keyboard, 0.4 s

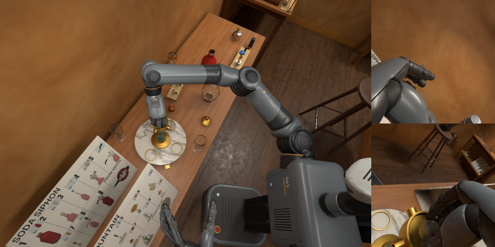R -32 756 381, 0 100 0, 20 0 -98, 23, tips 16 27 124, 25 67 125, 6 66 125, -13 40 67. L 63 516 24, -10 -7 99, 99 2 10, 96, tips 17 13 122, 29 -106 123, 6 -107 125, -18 -107 121. Base. Camera 1012, 9 90 44, 99 -10 0

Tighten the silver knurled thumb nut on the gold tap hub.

R> d1 e26 x20 thumb 4 28 -11 index -1 -13 -5 middle 0 -13 -6 ring 0 0 -3
